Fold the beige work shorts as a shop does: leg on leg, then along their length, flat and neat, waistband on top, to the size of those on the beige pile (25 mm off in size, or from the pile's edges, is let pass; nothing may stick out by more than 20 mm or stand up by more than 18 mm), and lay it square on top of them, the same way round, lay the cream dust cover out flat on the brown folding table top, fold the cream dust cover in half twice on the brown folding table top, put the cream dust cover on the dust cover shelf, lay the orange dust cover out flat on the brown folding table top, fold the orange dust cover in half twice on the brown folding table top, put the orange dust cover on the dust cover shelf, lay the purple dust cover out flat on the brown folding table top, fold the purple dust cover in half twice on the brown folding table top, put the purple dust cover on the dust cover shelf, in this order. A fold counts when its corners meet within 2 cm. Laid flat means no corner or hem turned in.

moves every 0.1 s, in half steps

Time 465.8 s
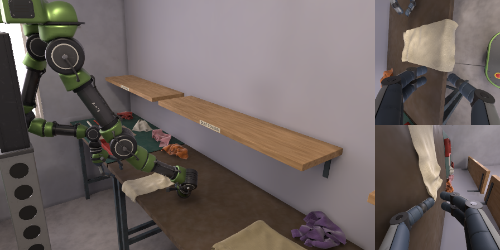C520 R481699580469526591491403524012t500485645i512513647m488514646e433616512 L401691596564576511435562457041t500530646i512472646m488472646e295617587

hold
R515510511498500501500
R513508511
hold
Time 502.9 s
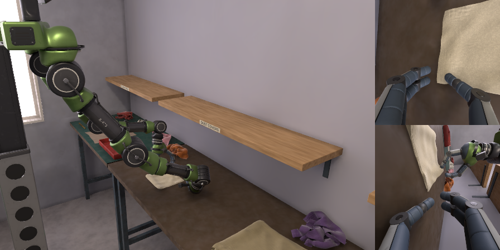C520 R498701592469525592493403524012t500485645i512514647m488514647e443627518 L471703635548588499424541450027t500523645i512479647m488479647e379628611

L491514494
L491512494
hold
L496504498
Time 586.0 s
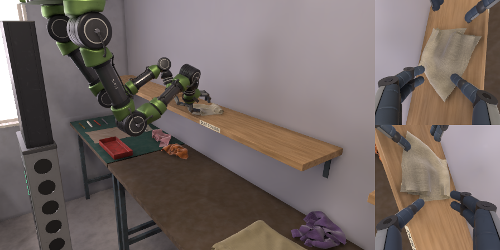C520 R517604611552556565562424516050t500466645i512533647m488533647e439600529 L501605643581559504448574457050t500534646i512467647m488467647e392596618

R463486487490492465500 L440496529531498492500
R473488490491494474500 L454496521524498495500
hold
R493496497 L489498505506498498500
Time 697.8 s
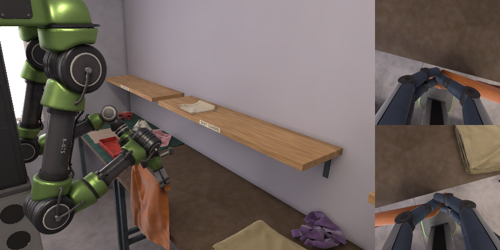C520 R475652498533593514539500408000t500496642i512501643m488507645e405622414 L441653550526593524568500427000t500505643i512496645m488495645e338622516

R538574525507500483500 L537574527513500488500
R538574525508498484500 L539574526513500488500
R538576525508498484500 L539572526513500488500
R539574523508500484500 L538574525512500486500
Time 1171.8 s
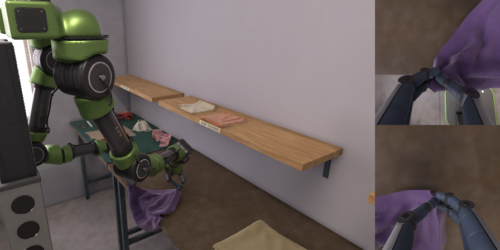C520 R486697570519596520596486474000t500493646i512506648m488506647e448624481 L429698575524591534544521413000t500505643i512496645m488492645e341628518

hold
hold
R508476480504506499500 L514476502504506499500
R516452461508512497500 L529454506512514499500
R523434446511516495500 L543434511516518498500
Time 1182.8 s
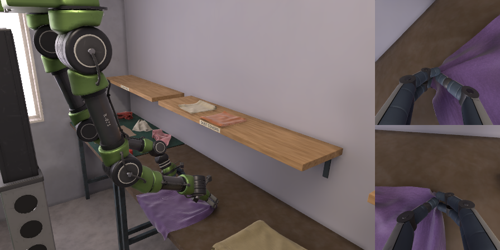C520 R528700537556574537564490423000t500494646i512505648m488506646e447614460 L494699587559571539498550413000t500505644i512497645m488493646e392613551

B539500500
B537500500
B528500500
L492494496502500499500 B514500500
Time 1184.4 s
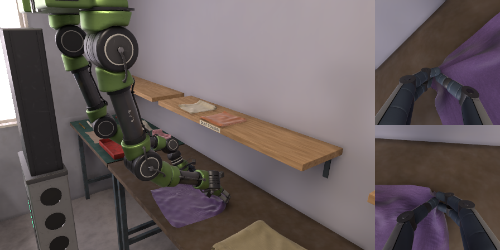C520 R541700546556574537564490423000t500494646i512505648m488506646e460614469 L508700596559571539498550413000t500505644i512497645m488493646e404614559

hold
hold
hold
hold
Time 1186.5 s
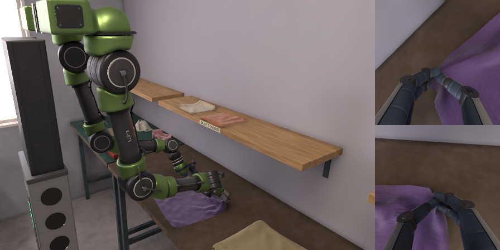C520 R542701546556574537564490423000t500494646i512505648m488506646e454630465 L508700596559571539498550413000t500505644i512497645m488493646e399630557

R483498490 L483498490 B507500500
R479500488 L479500485 B510500500
R474500484 L475500483 B513500500
R472498481 L472500481 B514500500
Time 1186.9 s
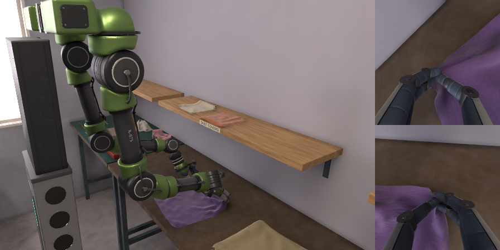C520 R542700547556574537564490423000t500494646i512505648m488506646e455631465 L509700597559571539498550413000t500505644i512497645m488493646e399630557

R469500481 L469500481 B514500500
R470498480 L468500479 B513500499
R472498481 L470498482 B511500499
R477498485 L477498485 B508500500
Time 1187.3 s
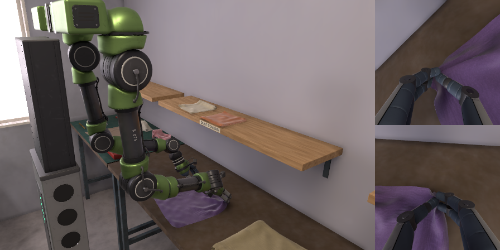C520 R543701547556574537563490423000t500494646i512505648m488506646e455631465 L509700597559571539498550413000t500505644i512497645m488493646e399631558

R482498489 L483498490 B505500500
L490498493
R495498496
hold
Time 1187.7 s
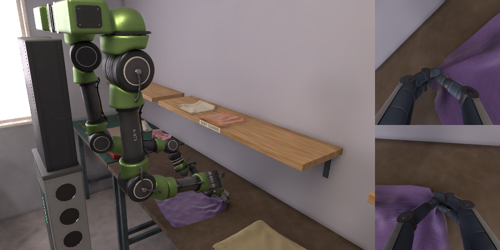C520 R542700546556574537563490423000t500494646i512505648m488506646e454631464 L509700596559571539498550413000t500505644i512497645m488493646e398631558

hold
hold
hold
R498506501494502509500 L497508500487504507500
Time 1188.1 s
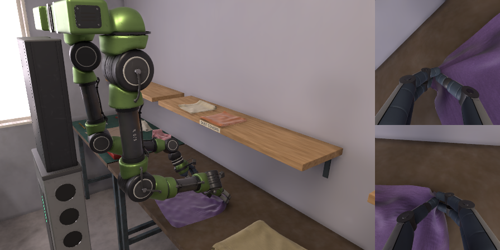C520 R542701546556574537563490423000t500494646i512505648m488506646e454631464 L509700596559571539498550413000t500505644i512497645m488493646e398631558

R500512503491502519500 L497516500477510512500
R501518504487504527500 L497522500466512517500
R504522505485504531500 L498524501461514518500
R502524503483504532500 L498526501460514519500
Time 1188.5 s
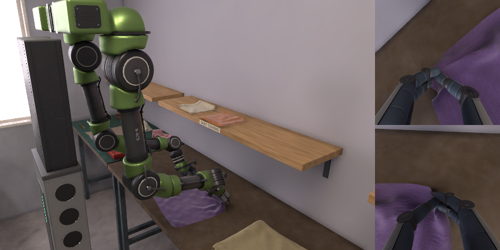C520 R542703546547582532563493423000t500494646i512505648m488506646e459631468 L508704596555580525490536407000t500505644i512497645m488493646e404630562

R502522503484504529500 L497524500461514518500
R500516503488502521500 L499516498471512514500
R498508501
hold
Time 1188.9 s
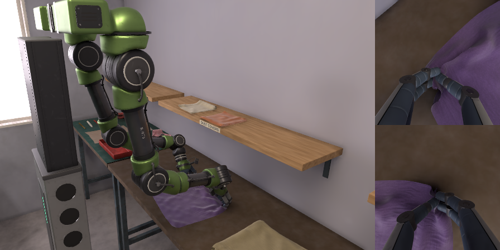C520 R542707547537590525563496422000t500494646i512505648m488506646e465630472 L508707596549587507481518404000t500505644i512497645m488493646e412628567

hold
R499498498
hold
Ri500485493m500489495
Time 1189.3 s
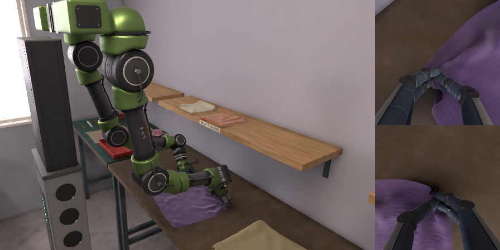C520 R542707547536590525563496422000t500494646i512505648m488506646e465630472 L508707595549587506481517403000t500505644i512497645m488493646e413628568

R500498497504500502500t500508495i500493496m500496497 L503500500494502502500t500503500i500496500m500499499
R502498496506500505500t500492498i500509498m500510499 L506500501490504503500t500514501i500485501m500489500
R501498494510500507500t500481500i500519499m500519501 L508498501485504503500t500517501i500480501m500486500
R503498493510500507500t500479500i500520499m500520501 L510498500482506503500t500519501i500481501m500484501
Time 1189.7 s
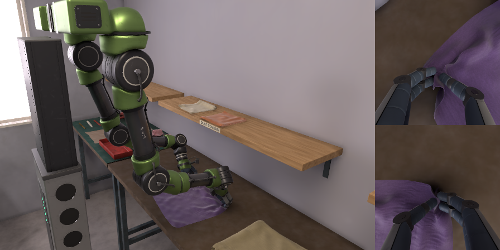C520 R542707547534590527563500422009t500487645i512512646m488513646e465630472 L509707595548588501479513403013t500515645i512486646m488485646e416627570

R503498493510500507500t500485501i500515500m500513501 L511496502481506504500m500488501
R503496493510500507500t500494500i500507500 L511496502481506504500m500493500
R503496493509500509500 L510496500481506504500i500498500m500496500
R503496493509500509500 L511496502482506503500
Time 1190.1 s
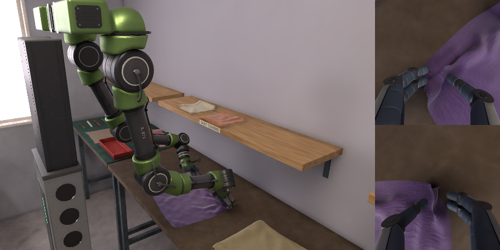C520 R542706546530590532563507422036t500473645i512526646m488526647e466630472 L511707596546588491476503403036t500527645i512474647m488474646e422625574

R503498493 L514498505487504502500
R503498490 L517498510
R505500489 L522498514m500499501
R506498488 L526498516
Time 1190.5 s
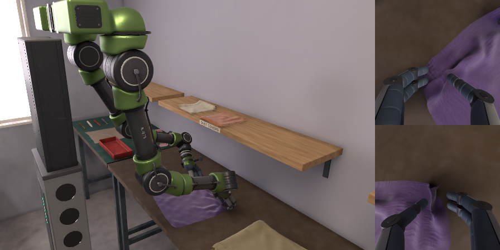C520 R543706545528590534562510423037t500473645i512526646m488526647e467630471 L513707597545588485474497403036t500527645i512474647m488475646e427622579

R506498488 L526500516m500498501
R506498488 L526500516
R507498490 L526500516
R507498490 L525500517m500496501
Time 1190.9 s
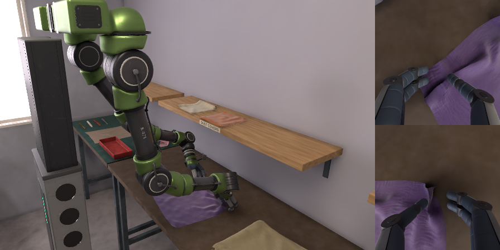C520 R544706543528590534562510423037t500473645i512526646m488526647e467630471 L518707599545588485474497403035t500527645i512474647m488476646e433618583

R507498490 L526500518m500496502
R506496488 L525498517m500495502
R502482489499500496500 L514486512503496498500
R497468490497500492500 L501472504505492494500m500494502
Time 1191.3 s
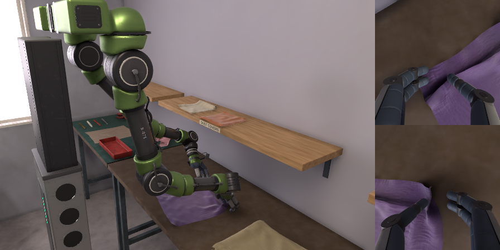C520 R545705541528590534563510423037t500473645i512526646m488526647e468630471 L522706602545588486475497403036t500528645i512474647m488474647e439613586

R493454487495500489500 L489460498509488491500m500497501
R491448487493502490500 L483450493510486490500m500501499
R489444485492502489500 L480448492512486489500m500502499
R491448487493500490500 L483452493511486487500m500502499
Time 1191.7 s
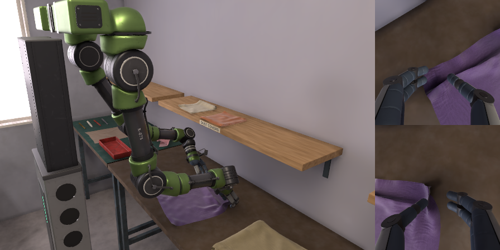C520 R545698539533589531562504422037t500473645i512526646m488526647e462631468 L520700602549587493481503402037t500528645i512474647m488473647e427621579

R494464492 L488466497
R496480495 L493480497504494495500
R499492498499500498500
hold
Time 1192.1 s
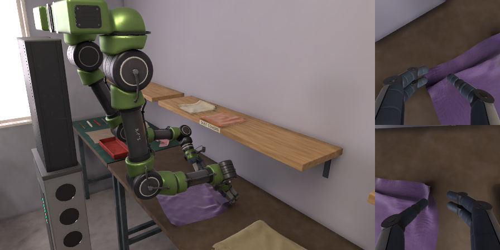C520 R544694538536589529563501422037t500473645i512526646m488526647e460631467 L519696602553585498486507401037t500528645i512474647m488473647e422625575

hold
hold
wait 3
R497498500 L497498500
hold
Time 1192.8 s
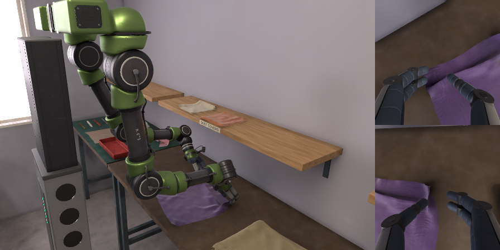C520 R544694538536589529563500422037t500473645i512526646m488526647e460631467 L519696602553585498486507401037t500528645i512474647m488473647e421625575

hold
hold
R492502513502500513500t500496500i500504500m500505500 L503504498491500504500
R487506527504498526500t500488500i500512500m500512500 L508510497480500507500
R481510538507496537500 L513514498473500510500
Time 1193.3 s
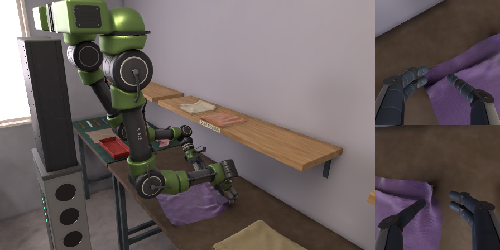C520 R543694541529591531563506422050t500466645i512533647m488533647e462631468 L519697601551586493486501401037t500528645i512474647m488473647e423624576

R479512542508496541500 L515518497469500512500
R478512545507496544500 L516518495468502513500
R479510542509496543500 L514518495469502512500
R483516532506496533500 L509516496477500509500
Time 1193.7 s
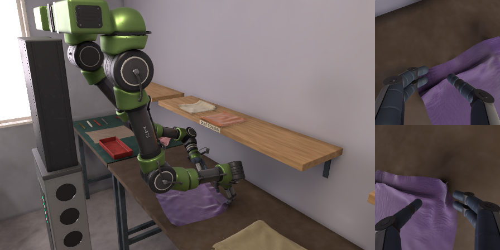C520 R539697548507593535561524424060t500461645i512538646m488538647e471629473 L522700601545587478486483402037t500528645i512474647m488473647e434616585

R489524518 L503518498
R493530507 L498520497
R494532502501500502500 L496522498
R496532501 L496522498
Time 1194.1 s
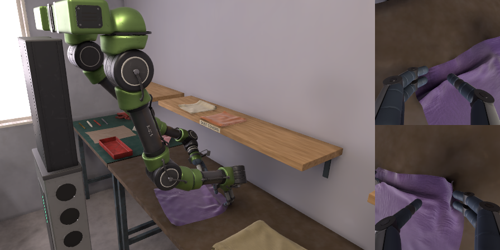C520 R538701550502593536560528425060t500461645i512538646m488538647e475628476 L522704600544586475486479403037t500528645i512474647m488473647e441610590

R497532500 L495518496e559434541
R503524498 L495510496e549444534
R508512494 Le531462522
R511504492
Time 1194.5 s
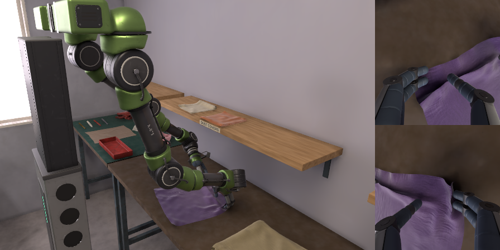C520 R539705549502593536560528425060t500461645i512538646m488537647e477627477 L522706601544586475486479403036t500528645i512474647m488475646e448602595

R513500488
R513500488
R515500487m500502500
R513500488m500503500 Lm500499501
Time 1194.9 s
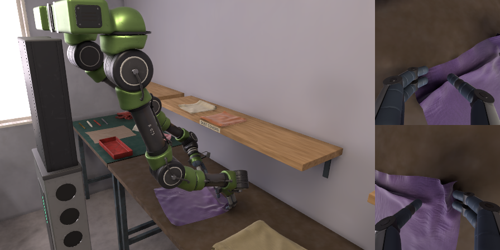C520 R541705548502593536560528425059t500461645i512538646m488536646e479627477 L522706600544586475486480403036t500528645i512474647m488475646e449600596

R513498488
R513498488
R515500487m500503500 L494500495
R515500487 Lm500498501
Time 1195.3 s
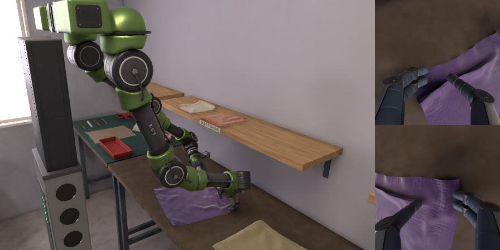C520 R543705546502593536560528425060t500461645i512538646m488537646e480626477 L522706601544587476486480403036t500528645i512474647m488475646e449600596

R513496488m500503501
R513478491m500504501
R511456492
R510438493m500501500 Lm500497501
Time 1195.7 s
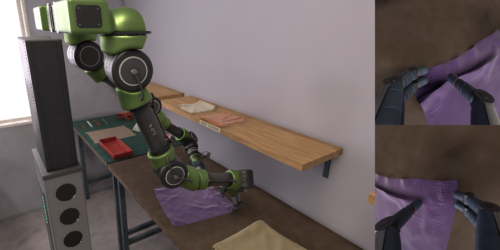C520 R546701544502593536560528425061t500461645i512538646m488540647e481626477 L522706601544587476486480403036t500528645i512474647m488475646e449600596

R507436493m500498500
R504452495 Lm500497502
R500472497
Lm500496502
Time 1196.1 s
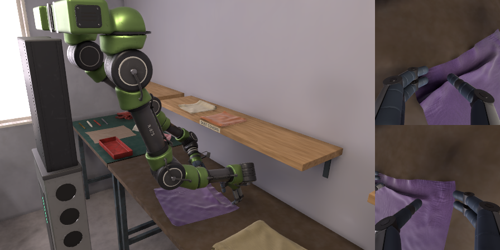C520 R546694544502593536560528425060t500461645i512538646m488538647e479627475 L522706601544587476486480403036t500528645i512474647m488475647e449600596

hold
hold
hold
R465498513t500505500i500495500m500492499
R433496527499500498500m500490499 Lm500495501
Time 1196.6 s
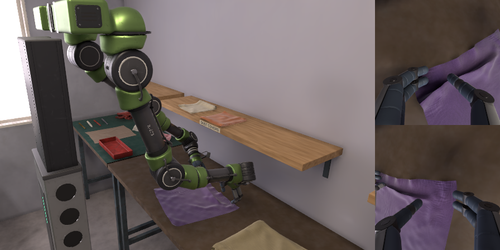C520 R544694545502593536560528425055t500463645i512536646m488535647e479627475 L522706601544587476486480403036t500528645i512474647m488475646e449600596

R405496539t500505500i500495500m500495500
R397496545t500505500i500495500m500495500
R392496546499500498500t500505500i500495500 Lm500494502
R392496546t500501500i500499500m500499500
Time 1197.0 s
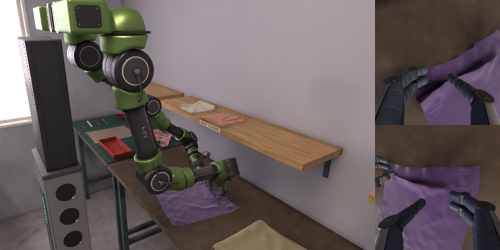C520 R529693552503594535560526425044t500469645i512530646m488529646e468630473 L522706601544587476486480403036t500528645i512474647m488475646e449600596

R391496547499500498500t500505499i500497499m500496499
R391496547499500498500t500502500i500498500m500499500
R391494547t500505499i500496500m500496500 Lm500494502
R395496546499500498500t500500501i500499501m500501501
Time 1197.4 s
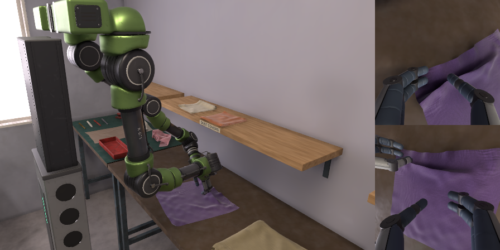C520 R512693559504594534561524424038t500472645i512528646m488526646e459631469 L522706600544587476486480403036t500528645i512474647m488474646e449600596

R408504547
R423514551
R433522554t500499500m500501500
R439526556
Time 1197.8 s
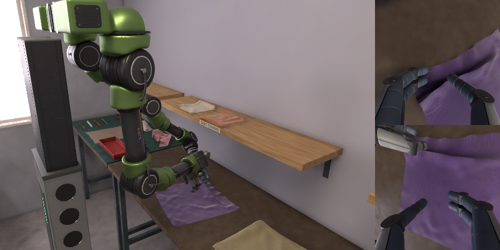C520 R500695567505594533561524424040t500471646i512528647m488528647e456631468 L522706600544587476486480403036t500528645i512474647m488474647e449600596

R442526557
R446526554
R458526541
R472526523
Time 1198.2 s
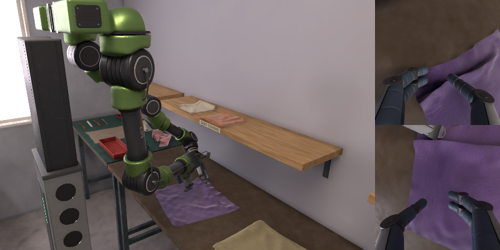C520 R492699575504594533561524424041t500471646i512528647m488528647e457631471 L522706601544587476486480403036t500528645i512474647m488475647e449600596

R487526509 Lm500493501
R492526503
R493526500
R493526500
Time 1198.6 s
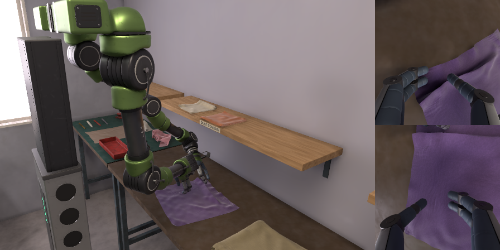C520 R490704576504594533561524424041t500471646i512528647m488528647e458631472 L522706600544587476486480403036t500528645i512474647m488474646e449600596

R491520494
R490510490
R489504485
R490500483 Lm500493502
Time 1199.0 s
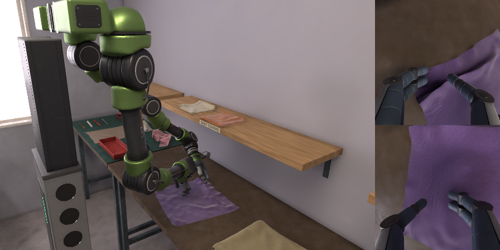C520 R489706575504594533561524424041t500471646i512528647m488528647e457631471 L522706600544587476486480403036t500528645i512474647m488474646e449600596

R489500481
R489500481
R489500481
R489500481
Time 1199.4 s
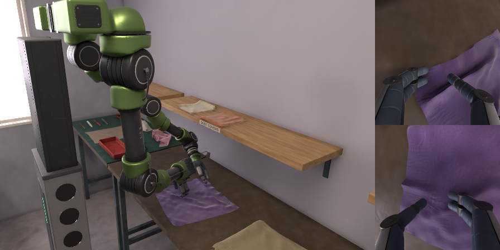C520 R488706572504594533561524424040t500471646i512528647m488528647e456631469 L522706600544587476486480403037t500528645i512474647m488474646e449600596

R487500482
R488496484
R489480485
R492462486 Lm500494502
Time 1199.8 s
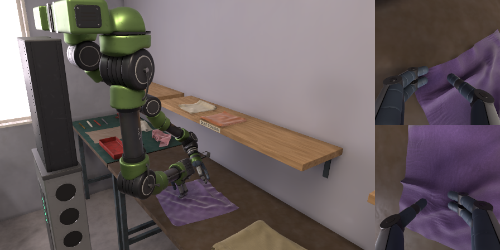C520 R486704570504594533561524424040t500471646i512528647m488528647e454631466 L522706600544587476486480403037t500528645i512474647m488474646e449600596

R493448487
R495444489
R496458491
hold
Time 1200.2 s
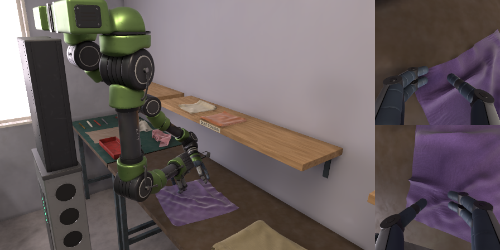C520 R485697568504594533561524424040t500471646i512528647m488528647e452631462 L522706600544587476486480403037t500528645i512474647m488474647e449600596

hold
hold
hold
hold
R466502517502500503500
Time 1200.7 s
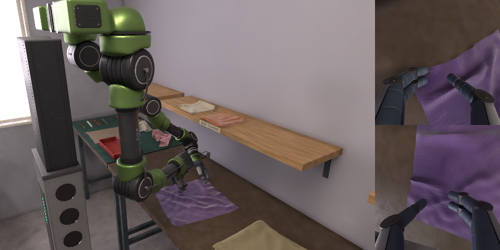C520 R485696568504594533561524424040t500471646i512528647m488528647e452631462 L522706600544587476486480403036t500528645i512474647m488474647e449600596

R434506535502502506500
R408510550503502508500
R397510555503502508500
R392510556504502509500
